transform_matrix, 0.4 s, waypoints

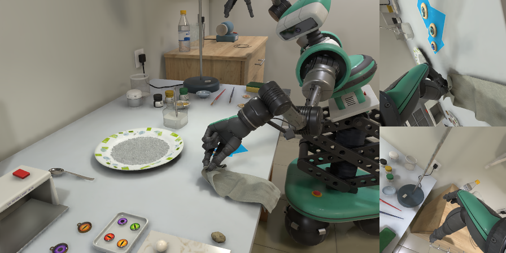R 521 28 323, 0 0 -100, 100 0 0, 96, tips 15 -12 123, 21 106 124, 4 106 125, -13 107 122, -28 104 102. L 399 842 30, 35 72 -60, -70 63 34, 0, tips 16 -39 125, 24 -49 125, 6 -45 125, -10 -43 56, -22 -42 51. Camera 210 1420 414, 35 -84 -42, -93 -37 -3
right matrix: 0.000 1.000 -0.001 0.521 1.000 0.000 0.000 0.028 0.000 0.000 -1.000 0.323; gripper: 0.096; thumb: 0.015 -0.012 0.123; index: 0.021 0.106 0.124; middle: 0.004 0.106 0.125; ring: -0.013 0.107 0.122; little: -0.028 0.104 0.102
left matrix: -0.622 -0.700 0.352 0.399 -0.298 0.626 0.720 0.842 -0.724 0.343 -0.598 0.030; gripper: 0.000; thumb: 0.016 -0.039 0.125; index: 0.024 -0.049 0.125; middle: 0.006 -0.045 0.125; ring: -0.010 -0.043 0.056; little: -0.022 -0.042 0.051

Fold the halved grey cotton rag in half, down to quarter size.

right matrix: 0.001 1.000 0.000 0.521 1.000 -0.001 0.000 0.028 0.000 0.000 -1.000 0.323
left matrix: -0.653 -0.717 0.244 0.402 -0.384 0.591 0.709 0.841 -0.653 0.370 -0.661 0.030; thumb: 0.017 -0.058 0.118; index: 0.021 -0.039 0.121; middle: 0.005 -0.039 0.121; ring: -0.011 -0.043 0.056; little: -0.021 -0.041 0.051
